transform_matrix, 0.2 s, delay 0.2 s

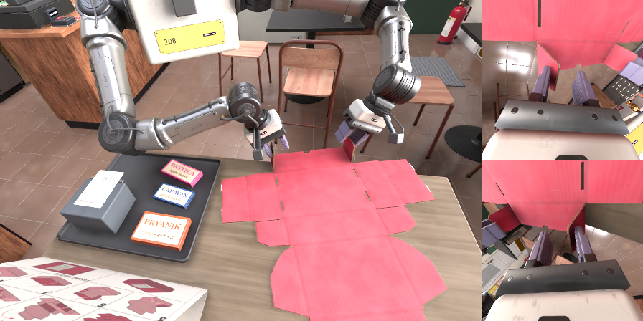R 434 160 947, 7 45 -89, -14 -88 -45, 40. L 465 359 947, -7 -45 -89, -14 -88 46, 40. Camera 917 -16 1434, -68 10 -72, 23 97 -8
right matrix: 0.987 -0.143 0.074 0.434 -0.161 -0.879 0.449 0.160 0.001 -0.455 -0.891 0.947; gripper: 0.040
left matrix: 0.988 -0.139 -0.074 0.465 -0.157 -0.879 -0.451 0.359 -0.002 0.457 -0.890 0.947; gripper: 0.040

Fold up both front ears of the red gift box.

right matrix: 0.987 -0.148 0.066 0.441 -0.161 -0.899 0.407 0.203 -0.001 -0.412 -0.911 0.918
left matrix: 0.987 -0.143 -0.067 0.458 -0.158 -0.899 -0.409 0.317 -0.002 0.414 -0.910 0.918
